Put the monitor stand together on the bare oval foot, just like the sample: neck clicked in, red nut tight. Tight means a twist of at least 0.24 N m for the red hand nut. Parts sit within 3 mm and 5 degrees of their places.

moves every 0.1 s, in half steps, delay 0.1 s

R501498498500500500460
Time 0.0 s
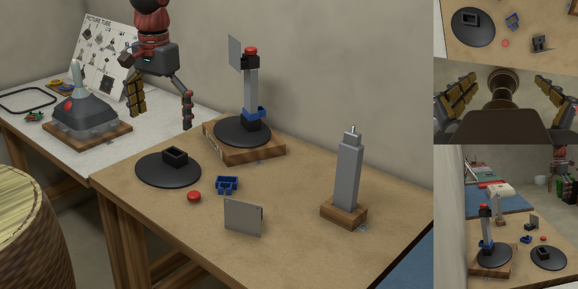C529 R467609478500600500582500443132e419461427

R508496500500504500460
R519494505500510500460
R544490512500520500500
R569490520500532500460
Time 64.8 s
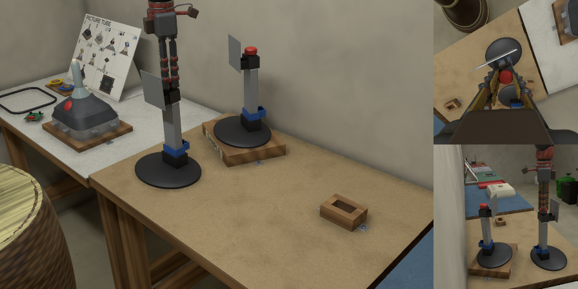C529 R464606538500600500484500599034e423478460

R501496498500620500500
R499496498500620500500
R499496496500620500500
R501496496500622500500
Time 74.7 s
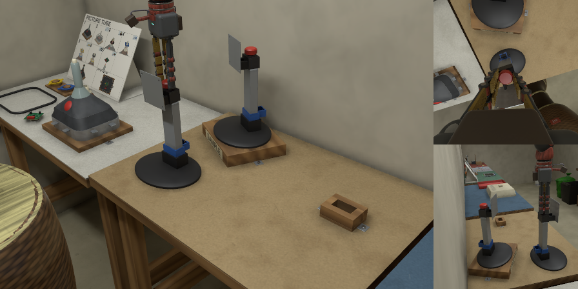C529 R464606538500600499527500404034e423479460

R499496496500620500500
R499496498500620500500
R501496498500620500500
R501496498500620500500
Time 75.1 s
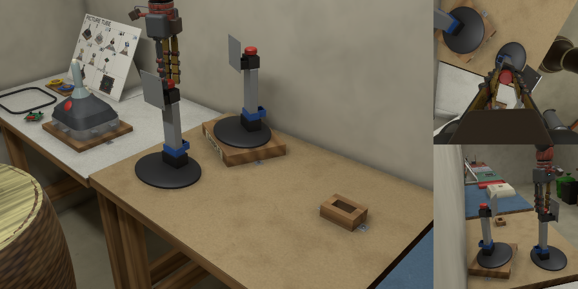C529 R464606538500600500446500416034e423479460

R501496496500620500500
R501496496500620500500
R501496496500620500500
R501496496500612500500
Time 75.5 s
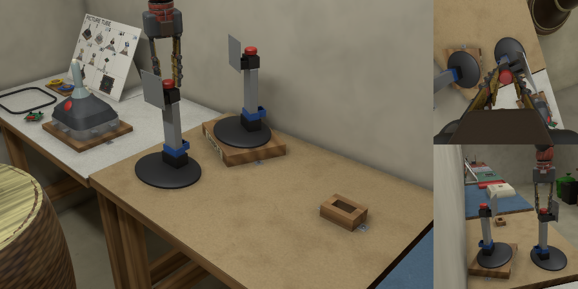C529 R464606538500600500401500483034e423479460

R501496498500574500500
hold
R499496498500506500500
Re506504516
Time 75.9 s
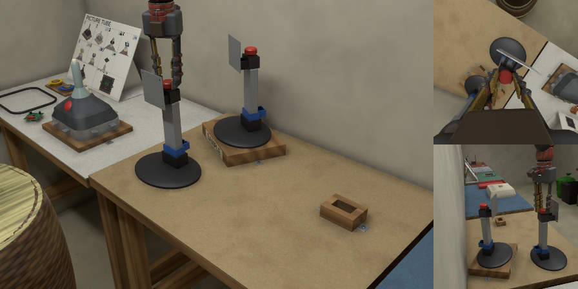C529 R464606538500600500403500526034e423479460

hold
R501496496
hold
R501496496500500500515
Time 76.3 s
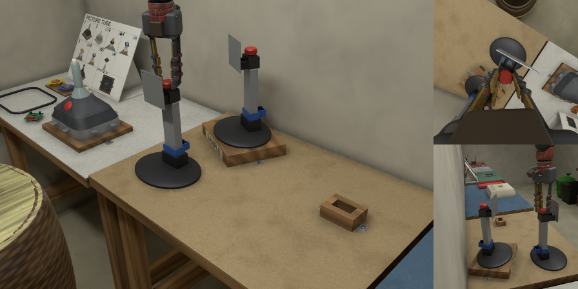C529 R464606538500600500404500526034e423479460

R501496496500500500507
hold
hold
hold
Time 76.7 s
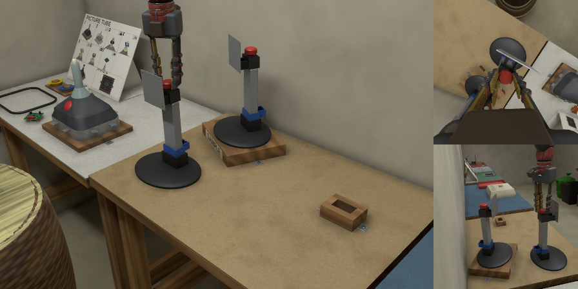C529 R464606538500600500404500526038e423479460

hold
R499498498500478500500
R499498498500438500500
R501496496500404500500
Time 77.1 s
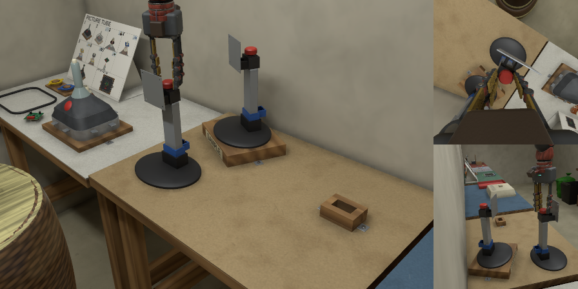C529 R464606538500600500401500517041e423479461

R501496496500392500500
R501496496500392500500
R501496498500392500500
R501496498500392500500
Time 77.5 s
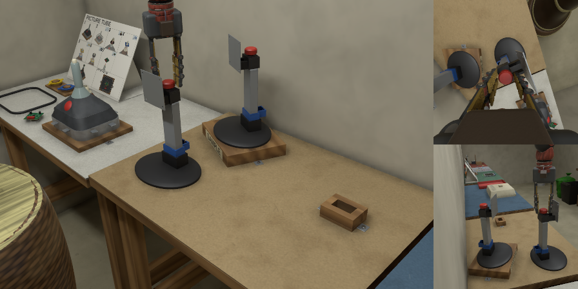C529 R464606538500600499416500446041e423479460

R501496496500392500500
R501496496500392500500
R501496496500392500500
R499496496500392500500
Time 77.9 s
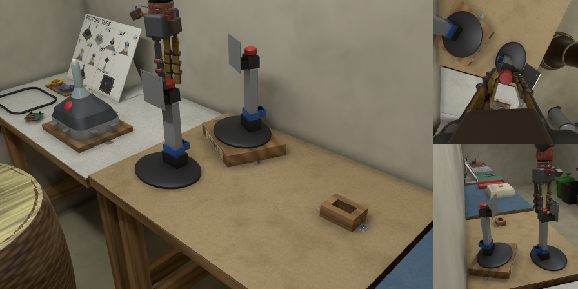C529 R464606538500600500476500403041e423479460

R499498496500392500500
R501496498500414500500
R501498496499454502500
hold
